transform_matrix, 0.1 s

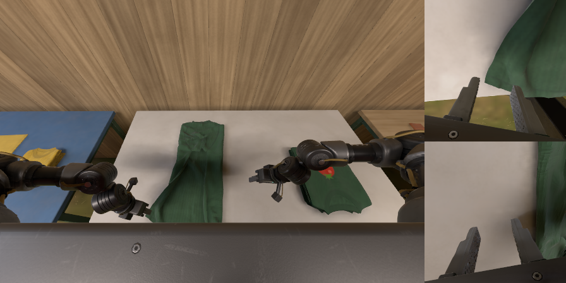R 349 -203 112, 17 34 -92, -3 94 34, 43. L 229 299 72, -2 -10 -99, -25 -96 11, 43. Base. Head 0 55. Camera 122 0 750, 57 0 -82, 0 -100 0
right matrix: -0.986 -0.034 0.165 0.349 0.026 0.938 0.345 -0.203 -0.166 0.344 -0.924 0.112; gripper: 0.043
left matrix: 0.969 -0.248 -0.015 0.229 -0.249 -0.963 -0.105 0.299 0.011 0.105 -0.994 0.072; gripper: 0.043
base: 0.000 0.000 0.000
head: -0.001 0.961

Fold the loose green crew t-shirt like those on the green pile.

right matrix: -0.986 -0.034 0.163 0.349 0.024 0.939 0.344 -0.203 -0.165 0.343 -0.925 0.112
left matrix: 0.928 -0.373 -0.006 0.226 -0.374 -0.927 -0.016 0.297 0.001 0.017 -1.000 0.052
